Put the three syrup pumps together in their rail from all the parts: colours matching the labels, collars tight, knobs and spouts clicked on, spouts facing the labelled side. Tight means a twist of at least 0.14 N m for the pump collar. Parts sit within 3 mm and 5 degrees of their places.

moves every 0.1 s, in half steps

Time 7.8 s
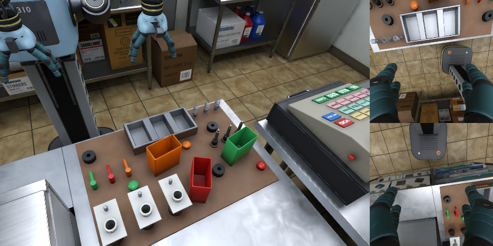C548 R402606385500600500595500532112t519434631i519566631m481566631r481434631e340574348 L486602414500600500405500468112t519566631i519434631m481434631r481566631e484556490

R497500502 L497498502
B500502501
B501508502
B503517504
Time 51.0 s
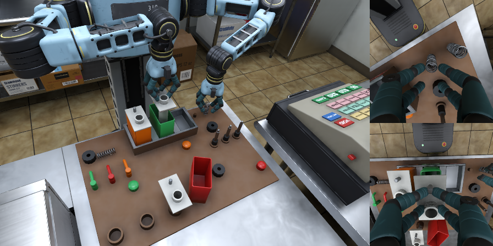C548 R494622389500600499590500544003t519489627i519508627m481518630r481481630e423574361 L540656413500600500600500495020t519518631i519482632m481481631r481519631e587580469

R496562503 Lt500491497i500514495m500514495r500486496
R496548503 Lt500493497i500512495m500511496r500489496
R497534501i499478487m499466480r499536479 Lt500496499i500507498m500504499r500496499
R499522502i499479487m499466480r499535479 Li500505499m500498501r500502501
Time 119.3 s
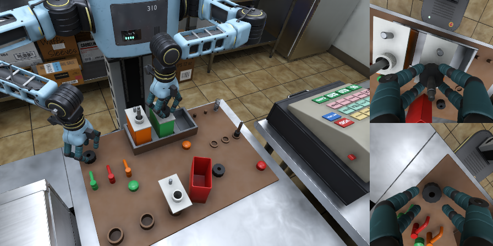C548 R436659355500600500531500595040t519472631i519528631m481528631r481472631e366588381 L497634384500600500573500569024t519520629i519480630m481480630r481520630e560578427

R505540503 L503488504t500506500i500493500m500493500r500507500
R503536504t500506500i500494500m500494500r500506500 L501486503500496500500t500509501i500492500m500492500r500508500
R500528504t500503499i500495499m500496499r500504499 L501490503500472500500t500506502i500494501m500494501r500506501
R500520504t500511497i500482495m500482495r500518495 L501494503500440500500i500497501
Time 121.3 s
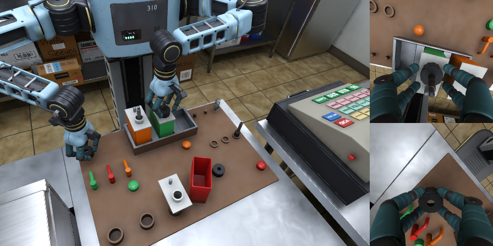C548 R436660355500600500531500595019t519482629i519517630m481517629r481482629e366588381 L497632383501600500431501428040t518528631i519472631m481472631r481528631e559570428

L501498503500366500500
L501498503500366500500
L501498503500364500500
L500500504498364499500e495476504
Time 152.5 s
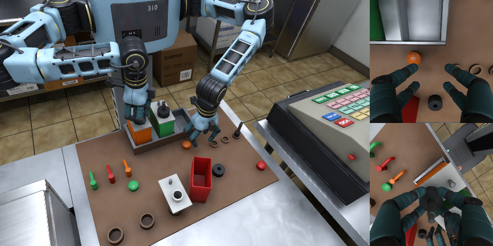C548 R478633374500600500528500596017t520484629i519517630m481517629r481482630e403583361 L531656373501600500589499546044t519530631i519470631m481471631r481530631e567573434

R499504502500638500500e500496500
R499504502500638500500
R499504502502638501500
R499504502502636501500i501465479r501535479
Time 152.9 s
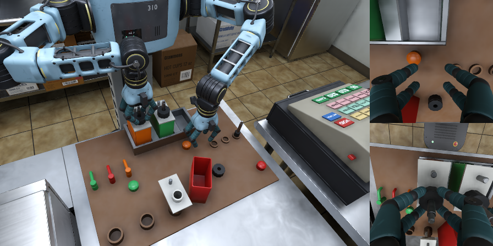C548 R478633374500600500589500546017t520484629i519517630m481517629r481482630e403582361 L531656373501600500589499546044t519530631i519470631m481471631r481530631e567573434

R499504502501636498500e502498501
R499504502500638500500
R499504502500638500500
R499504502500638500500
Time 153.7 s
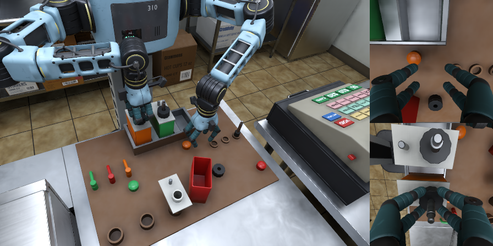C548 R478633374500600500551500414017t520484629i519517630m481517629r481482630e403581361 L531656373501600500589499546044t519530631i519470631m481471631r481530631e567573434

R499504502500636500500i501465479m501466481r501536479
R499504502500638500500t499520491i501465478m501466479r501536478e500494500
R499504502501638498500i501464478m501466479r501536478
R499504502501638498500i501464478m501466479r501536478
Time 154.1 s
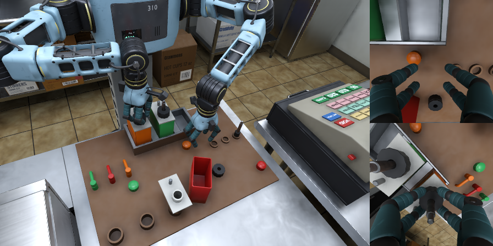C548 R478634374500600500464500407017t519484629i519517630m481517629r481482630e403581361 L531656373501600500589499546044t519530631i519470631m481471631r481530631e567573434

R499504502500628500500i501465478m501466479r501536478
R499504502500614500500i501465478m501466480r501536478
R501504503500586500500i501465478m501466480r501536478
R499504502500550500500i501465479m501466480r501536478
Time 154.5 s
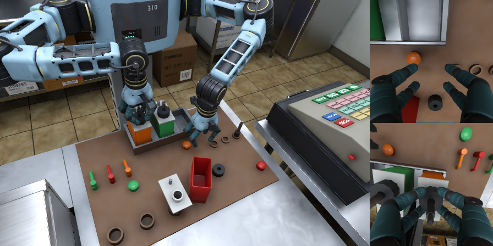C548 R478634374500600500417500445017t519484629i519517630m481517629r481482630e403581361 L531656373501600500589499546044t519530631i519470631m481471631r481530631e567573434

Ri501465479m501466480r501536478
Ri501465479m502466480r501536478
Ri502465479m502466480r502536478
Ri502465479m502466480r502536478
Rt499515494i501472485m501473486r501528485
R501502503t500505498i501490496m501490496r501510496
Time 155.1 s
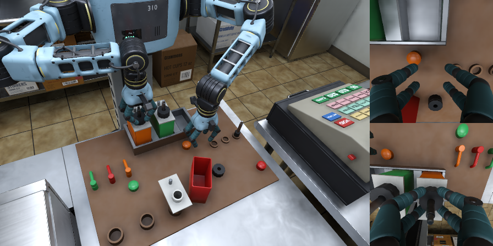C548 R478634374500600500414500449017t519484629i519517630m481517629r481482630e403581361 L531656373501600500589499546044t519530631i519470631m481471631r481530631e567573434

Rt500499500i500501500m500501500r500499500
Rt500497500i500503500m500503500r500497500
R499500502t500496500i500504500m500504500r500496500
Rt499492501i500508501m500507501r500492501
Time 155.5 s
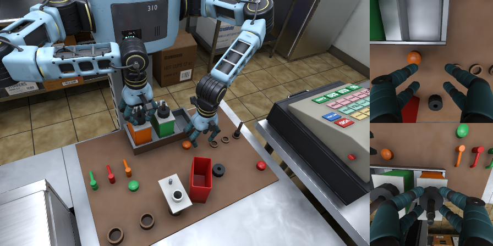C548 R478634374500600500414500449026t520479629i519521630m481521630r481478630e403581361 L531656373501600500589499546044t519530631i519470631m481471631r481530631e567573434

Rt499490502i500509501m500509501r500492501
Ri500506501m500507501r500495501
Rt500497501m500503501
R500496504
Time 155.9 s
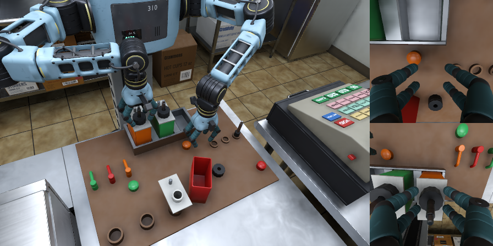C548 R478634374500600500414500449041t519471631i519528631m481529631r481472631e403581361 L531656373501600500589499546044t519530631i519470631m481471631r481530631e567573434

R500490504t500501500
R501488503
R499488502500496500500
R499490502500472500500e500494500
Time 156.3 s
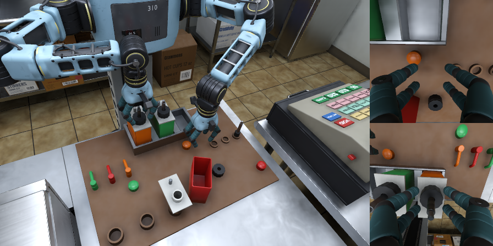C548 R478632374500600500414500449040t519472631i519528631m481529631r481472631e403581361 L531656373501600500589499546044t519530631i519470631m481471631r481530631e567573434

R499494502500440500500e500494500
R499498502500408500500
R499500502500384500500
R499500502498372499500
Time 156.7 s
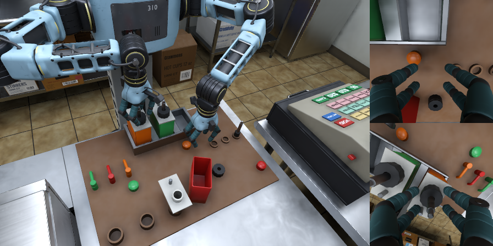C548 R478632374500600500455500411040t519472631i519528631m481529631r481472631e403580361 L531656373501600500589499546044t519530631i519470631m481471631r481530631e567573434

R501500503498366499500e498504499
R499498502500366500500
R499498502500364500500
R499498502500364500500
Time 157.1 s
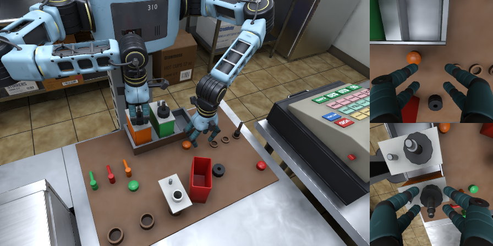C548 R478632374500600500533500406040t519472631i519528631m481528631r481472631e403581361 L531656373501600500589499546044t519530631i519470631m481471631r481530631e567572434

R499500502500364500500e500502500
R501500503500366500500
R501500503500366500500
R501498503500366500500
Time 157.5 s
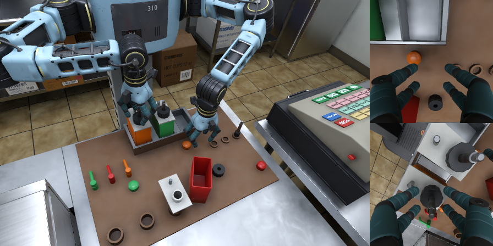C548 R478632374500600500591500459040t519472631i519528631m481528631r481472631e403582361 L531656373501600500589499546044t519530631i519470631m481471631r481530631e567573434

R499500502498364499500e500502500
R499500502498364499500
R499500502498364499500
R501498503499366502500
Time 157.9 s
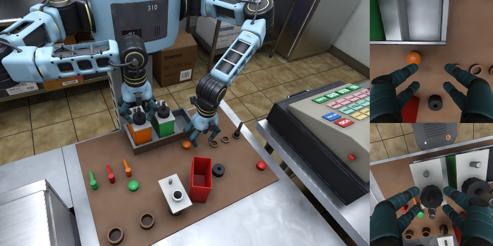C548 R478632374501600500593499538040t519472631i519528631m481528631r481472631e402582361 L531656373501600500589499546044t519530631i519470631m481471631r481530631e567573434

R501498503499366502500
R501498503499366502500e503498499
R499500502500364500500
R499500502498364499500
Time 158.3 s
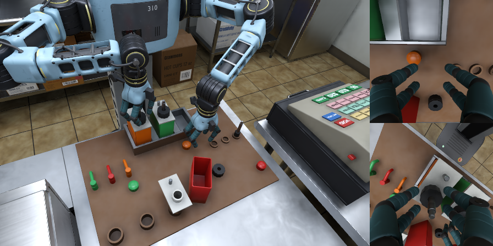C548 R478632374500600500546500589040t519472631i519528631m481528631r481472631e403583361 L531656373501600500589499546044t519530631i519470631m481471631r481530631e567573434

R499498502498364499500
R498498504498366499500
R499500502500368500500t500506500i500494500m500494500r500506500e504502500
R499504502499382502500t500503500i500496499m500495499r500504499
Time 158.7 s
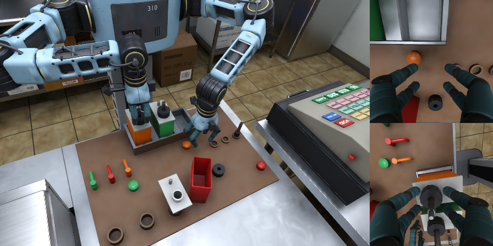C548 R478632374500600500459500591035t519475631i519526631m481526631r481474631e403584361 L531656373501600500589499546044t519530631i519470631m481471631r481530631e567573434

R499508502500400500500t500511497i500482495m500481495r500518495
R499512502498436499500t500505500i500495500m500495500r500505500
R499512502498468499500i500498501m500502501r500499501
R499512502t500505499i500490498m500489497r500511497
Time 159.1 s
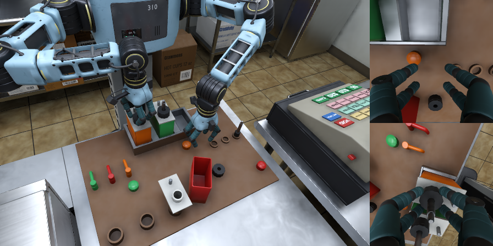C548 R478633374500600500429500571025t519479631i519521631m481521631r481478631e403584361 L531656373501600500589499546044t519530631i519470631m481471631r481530631e567573434

Rt500516493i500474488m500472487r500527488
Rt500524487i500462477m500461476r500539477
R501502503500506500500t499523489i500464478m500463477
R501502503500528500500t499521490i500466479m500464478
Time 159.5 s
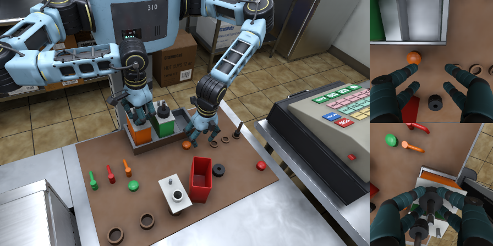C548 R478634374500600500430500571017t520483628i519516629m481517629r481481629e403585361 L531656373501600500589499546044t519530631i519470631m481471631r481530631e567573434

R501502503500554500500i500467480m500465479r500536479
R501502503500584500500e503496499
R499502502500606500500
R499502502500618500500
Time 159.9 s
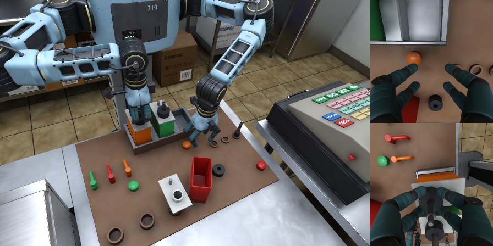C548 R478634374501600500472500596015t521485628i519516629m481517629r481481630e403584361 L531656373501600500589499546044t519530631i519470631m481471631r481530631e567573434

R499502502500624500500
R499502502502624501500e503496499
R499502502502624501500
R499502502502624501500
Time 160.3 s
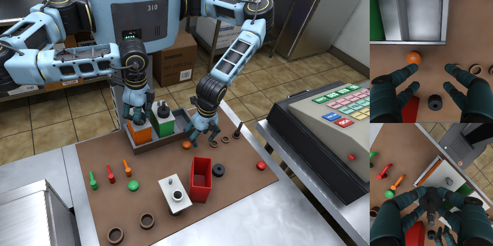C548 R478634374501600500543500590015t521485628i519516629m481517629r481481629e403584361 L531656373501600500589499546044t519530631i519470631m481471631r481530631e567573434

R499502502500624500500
R499502502500624500500
R499502502500624500500e503498499
R499502502502624501500
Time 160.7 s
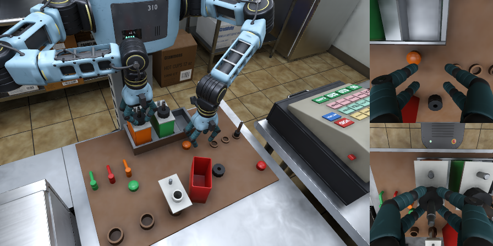C548 R478634374500600499592500539015t521485628i519516629m481517629r481481630e403584361 L531656373501600500589499546044t519530631i519470631m481471631r481530631e567573434

R499502502502622501500
R499502502503610499500
R498500504501594498500
R498500504501562498500
